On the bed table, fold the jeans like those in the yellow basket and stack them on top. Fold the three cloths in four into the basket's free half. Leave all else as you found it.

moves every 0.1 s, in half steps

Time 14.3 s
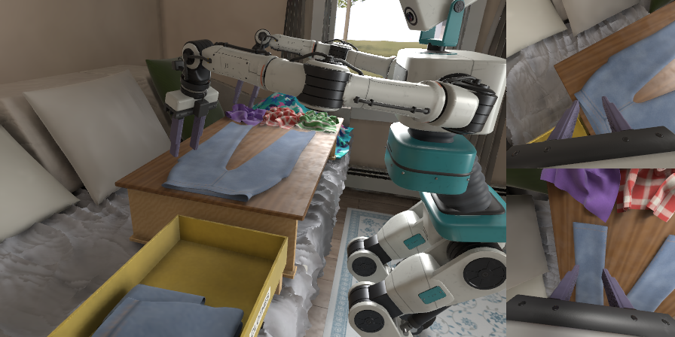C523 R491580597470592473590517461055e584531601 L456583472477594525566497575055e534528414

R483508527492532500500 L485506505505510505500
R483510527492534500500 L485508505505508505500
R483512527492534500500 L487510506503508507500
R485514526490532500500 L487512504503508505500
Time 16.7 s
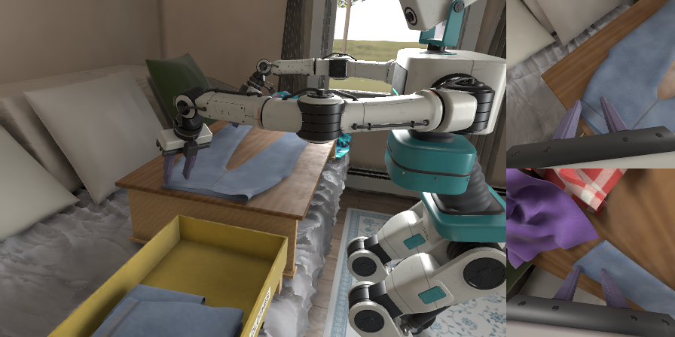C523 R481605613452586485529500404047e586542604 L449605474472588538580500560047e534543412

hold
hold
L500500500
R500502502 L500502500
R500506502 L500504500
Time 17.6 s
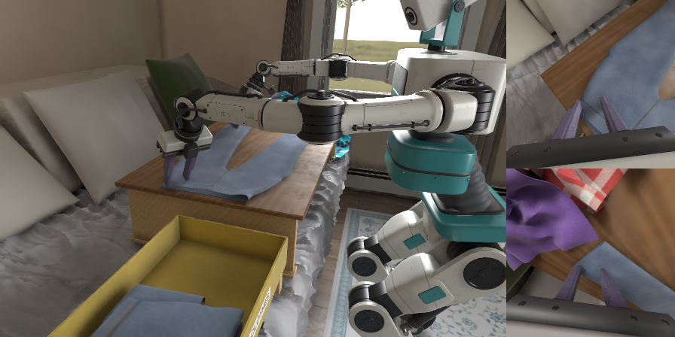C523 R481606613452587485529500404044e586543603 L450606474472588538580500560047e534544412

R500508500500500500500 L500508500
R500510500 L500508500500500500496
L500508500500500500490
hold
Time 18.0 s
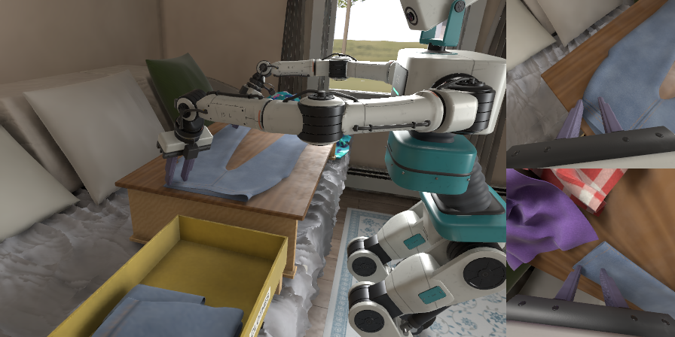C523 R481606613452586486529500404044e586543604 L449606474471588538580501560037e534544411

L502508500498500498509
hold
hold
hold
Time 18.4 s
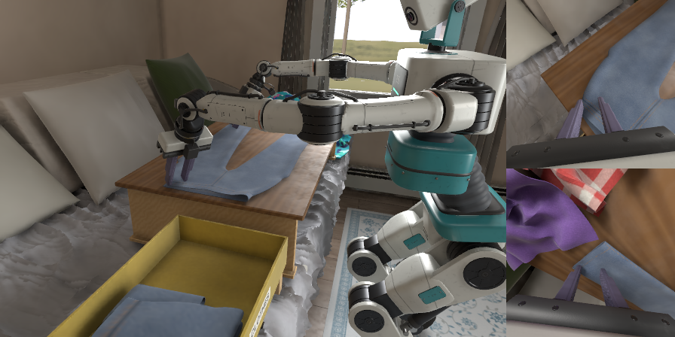C523 R481606613452586486529500404044e586543604 L450606474471588538580501560045e534544412

hold
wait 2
R500510498500500498497 L502508500500500498496
R501510496 L504510503
R501510492500500498492 L505510505500500498490
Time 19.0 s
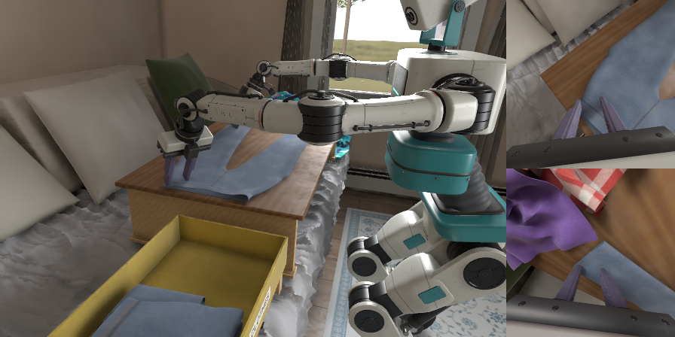C523 R481606613452587486529501404044e586543604 L450606474471588538580500560041e534544411

R504510491 L507510505
R504510491498500498490 L509510506498500498495
R503512494498500498495 L509510506
R503512493500500498492 L507510505500502498494
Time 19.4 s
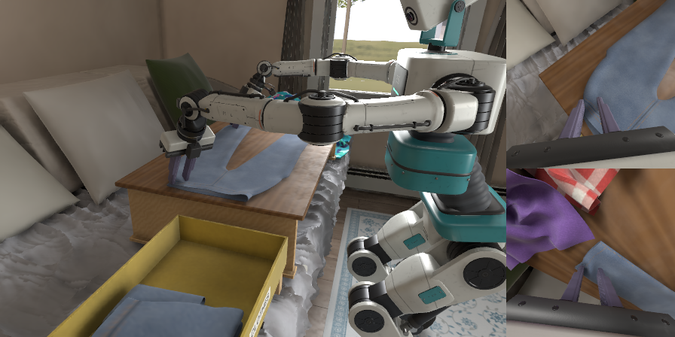C523 R482606611452586486529500404032e587542605 L451606475471588537580501560031e534544411

R503512493 L507510505
R501510492498500498494 L507510505500500498495
R501510492 L507510505498500498500
R503510494500498498495 L507510505498500498494
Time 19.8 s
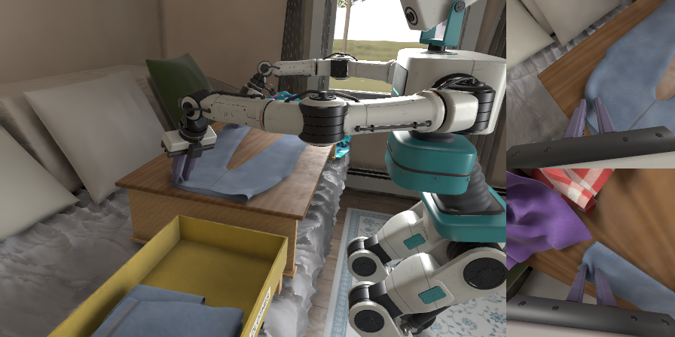C523 R482606610452587486528500404020e588542605 L452606476471588538580501560021e534544410

R503510494 L507510505
R503510496500500498495 L506510503500500498494
R503512496 L506510503
R503510496498500500496 L504510503498500498497
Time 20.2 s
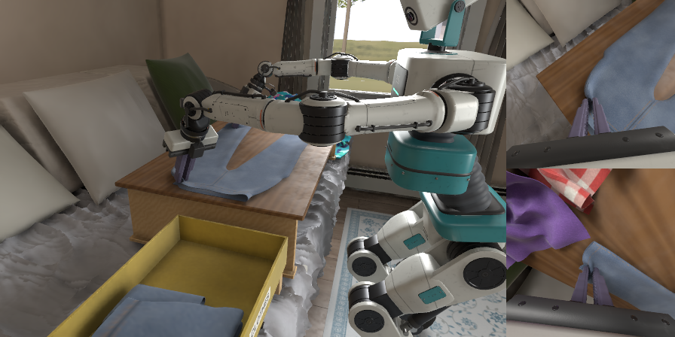C523 R482606609452587486529501404011e588542606 L452606476471588538580501560011e535544409

L504510503
hold
R500512498 L504510501500502498500
hold
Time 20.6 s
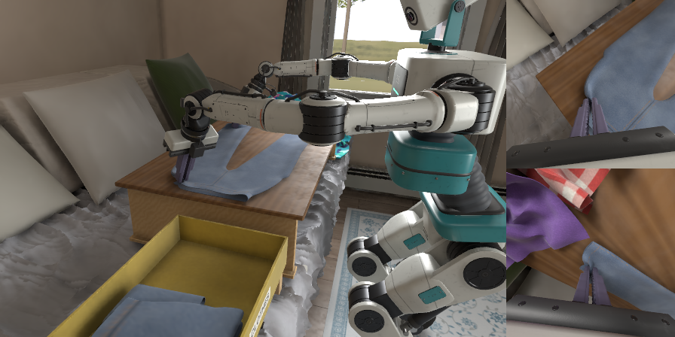C523 R482606609451586486529500404007e589542606 L453606477471588538580501560008e535543409

R502510498
hold
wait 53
R502500498 L504504501
R504492499 L506498501
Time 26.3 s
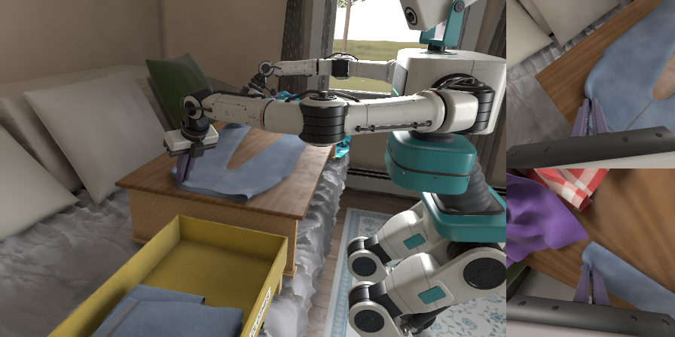C523 R483605609452586485529500404006e589542606 L453606477471588538580500560007e535543409

R504482499500500498500 L506490499
R506474499 L507482497
R511466498502500502500 L507474497502500502495
R513464496503500507500 L510470500501500506500
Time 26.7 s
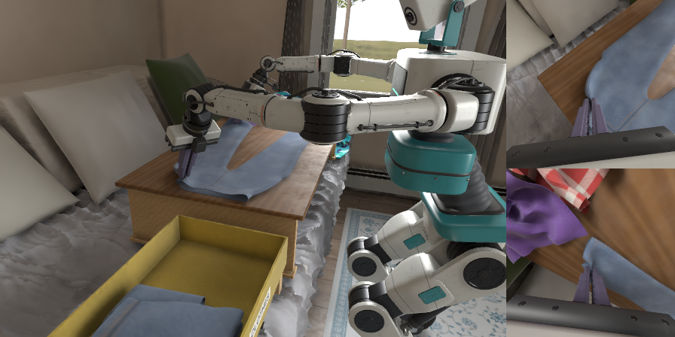C523 R485599608451586486529501404006e591539608 L455601476470588538580501560007e535542407

R517458495502500509500 L513468496502500509500
R521456494502500509500 L513468496503500507500
R524456492503500507500 L513466494503498507500
R526460493503498507500 L515468495503498507500
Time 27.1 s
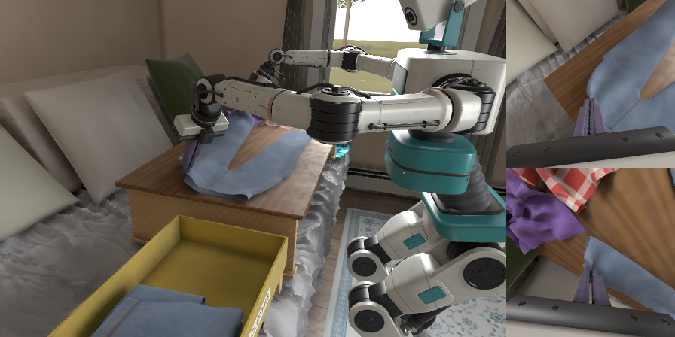C523 R489590607446583488529505404006e600536613 L458594475465585539580505560003e537539400

R530464491502498509500 L518472491502500509500
R532468490502500511500 L520474492502502509500
R537470489502500511500 L524476492502500509500
R541474487502500509500 L526478493504500509500e519490463
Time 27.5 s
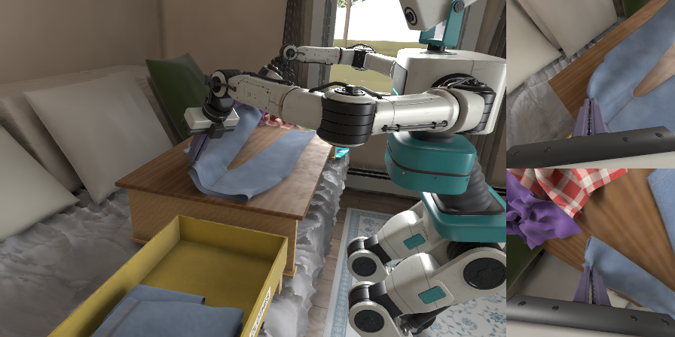C523 R497583604439579490528510405006e611535618 L463588474459581541579509561003e541538392

R541476485504500509500 L526480491504500511500e521490461
R541482485504500509500 L527484489502500511500e521492465
R543488488502500509500 L528490491502500509500
R541492487502500509500 L528492491502500509500
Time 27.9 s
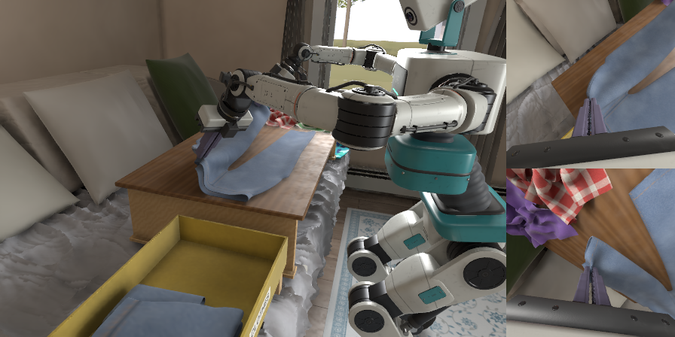C523 R506579601434575492527514405006e623535621 L469585472453577543578514561003e546536384

R541492485502498511500 L528492489504500511500
R543494486502498511500 L527494489504500511500
R543496488502500509500 L528496491502500509500
R539498487502500509500 L528498491502500509500
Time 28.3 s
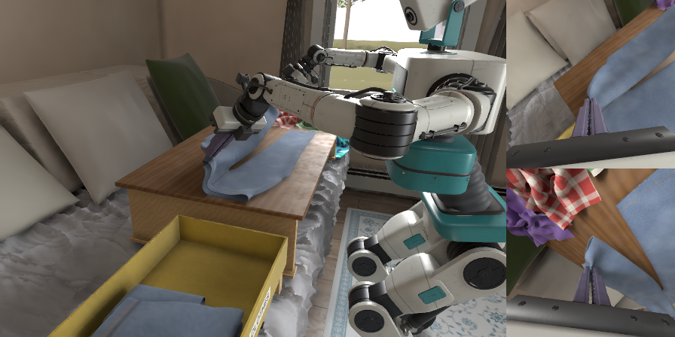C523 R516578598428569494526519405006e635537622 L475584470447572545577518561003e551537377

R526500493 L517500495
hold
R500502500
hold
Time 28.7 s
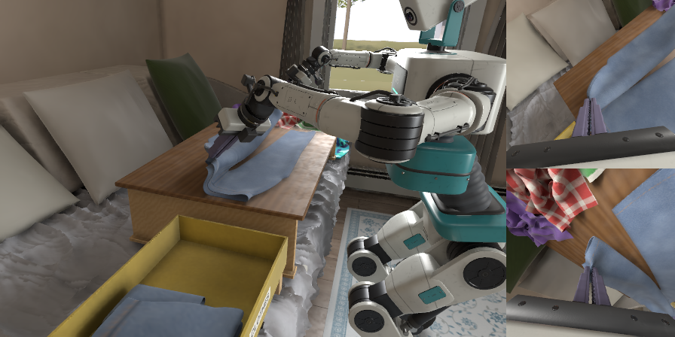C523 R518578597427568494526519405006e639538622 L476584469446571546577519561003e553538375

hold
hold
hold
hold
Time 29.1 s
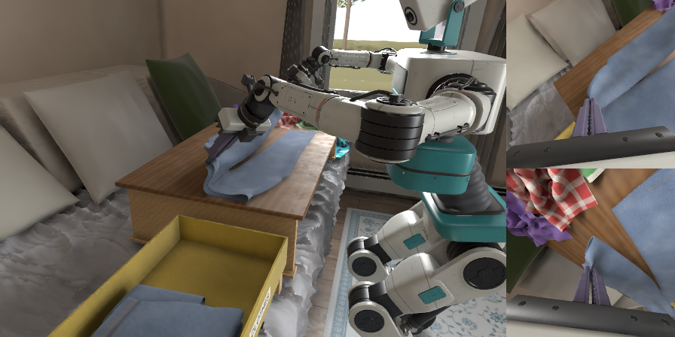C523 R518578597427568493526519405006e639538622 L476584469446571546577519561003e553538375

hold
hold
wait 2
R496518501499500496500 L505510495499500496500
R493538505498500489500 L511520494496502491500
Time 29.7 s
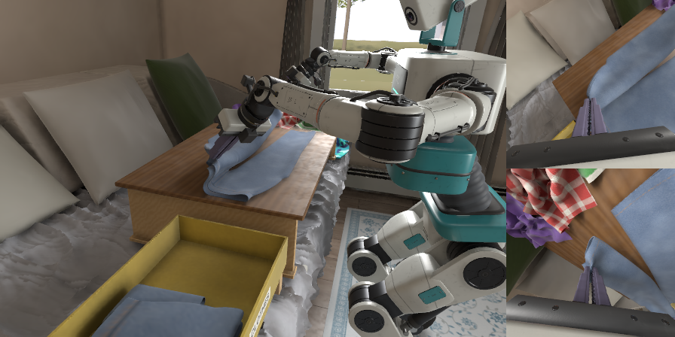C523 R517581597429570493527518405006e638538622 L477585469448572545577518561003e553538375

R493544505496502487500 L511524494496502489500
R493542503496502489500 L511524494496500489500
R493540503496500489500 L511524494496500491500
R493538505496500489500 L511524496496500491500
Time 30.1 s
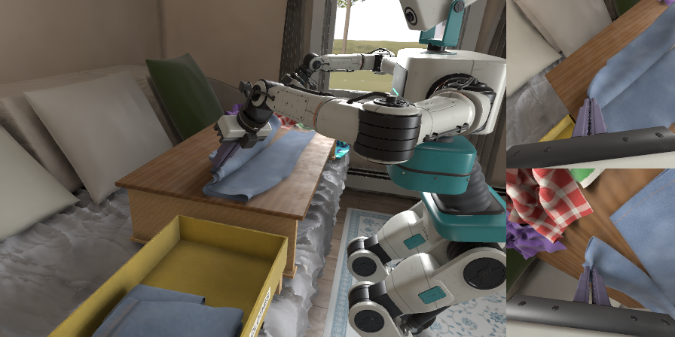C523 R515590598436576491528512405006e633539622 L479591468454577543579513560003e552538376

R493538503498500489500e476496498 L511524498496500489500
R493536503498500489500e474496497 L509524498496500489500
R493534503496500487500e474500497 L509524498496500489500
R495536503496500487500e474498495 L507524497498500489500
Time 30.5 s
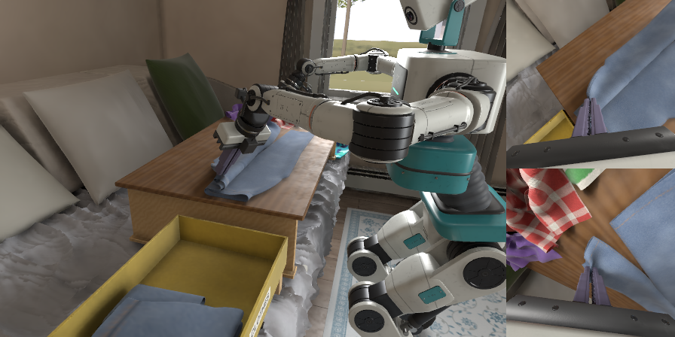C523 R514598599443581488529507405006e627538622 L481596467460582541580508560003e551539377

R496534501496500489500e474502497 L507522497498500491500
R496528501498500489500e478504496 L507522497498500491500
R498518500e486500497 L504514499
L502506500498500498500
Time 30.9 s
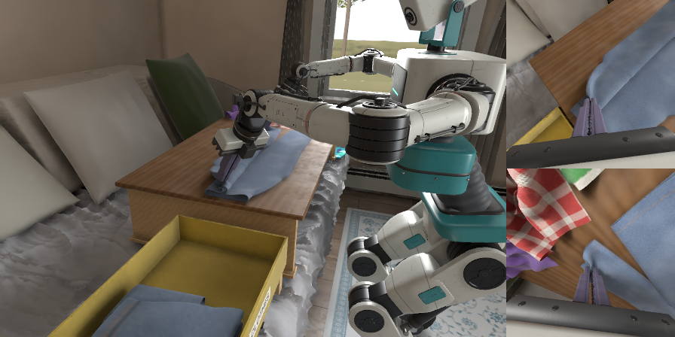C523 R513603599448584487529504404006e622539621 L482600467465584540580505560003e550540378

R500498500
hold
R500500500500500500507 L500500500500500500510
hold
hold
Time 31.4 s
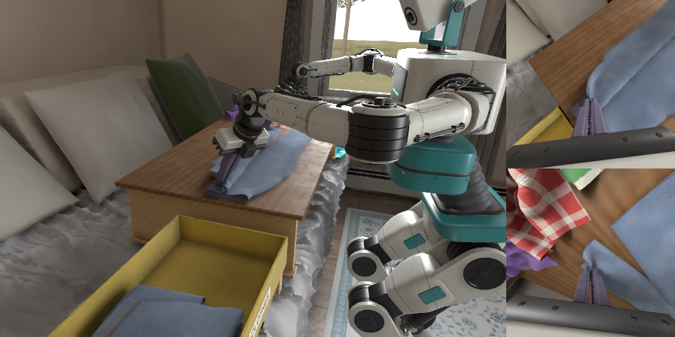C523 R513603599448584487529504405006e622538621 L482600467465585540580505560003e549540379

hold
hold
hold
R500500500500500500514 L498500500500500500513
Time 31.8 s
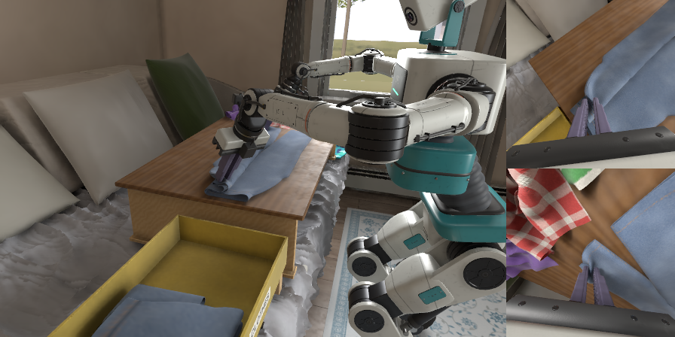C523 R513603599448584487529504404023e622538621 L482600467465585540580505560023e549540379

hold
R500500500500500500513 L500500500500500500513
hold
R500500500500500500505 L500500500500500500505
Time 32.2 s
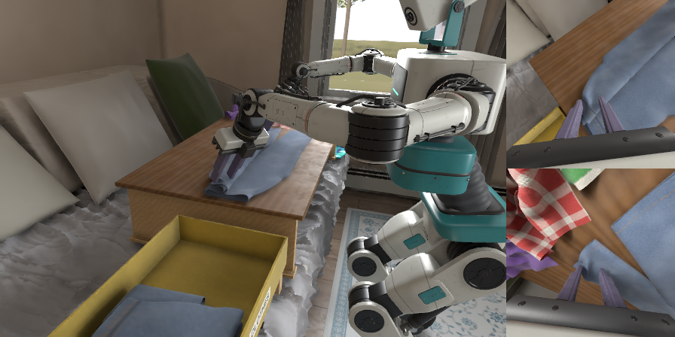C523 R513603599448584487529504404046e622538621 L482600467465585540580505560045e549540379

R502486500 L500486500
R502468502500500500505 L502466500500500500505
R504456503 L504454499e502478498
R504454501 L504454501
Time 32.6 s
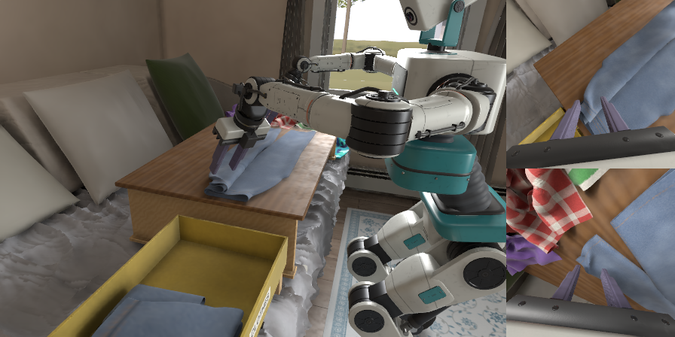C523 R514596599448584487529504404050e623537621 L483592467464585540580506560050e550537378

R502468498503492496500 L502466500496508499500
R500486500508482489500 L499482504488518498500
R498496500510476488500 L499494506484524497500
R496498497510474488500 L499496508484526499500
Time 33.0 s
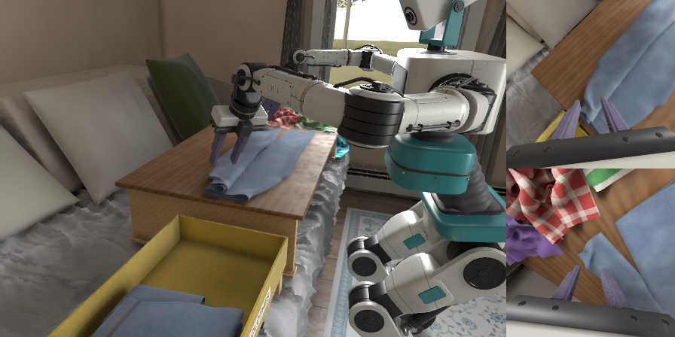C523 R514593599456589486543507410050e619535620 L483589468471588537588509547050e547534382

R496498497511472486500 L498496510484526499500
R496498497511474486500 L498496512482526499500
R497498495510474488500 L497496516482526499500
R495498495512474488500 L497496518484524499500
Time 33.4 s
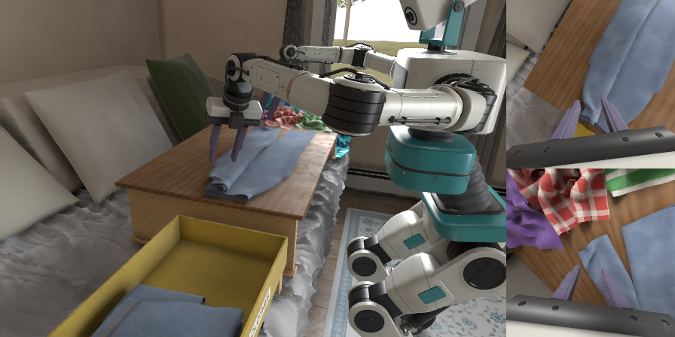C523 R513592598468594485561508421050e610533618 L482588471479593530595513527050e542532390

R493498495512474488500 L497498518484524499500
R493500493511474486500 L496498520484526499500
R493500493511474486500 L496498524484526499500
R491500492512474488500 L493498527482524499500e483480558
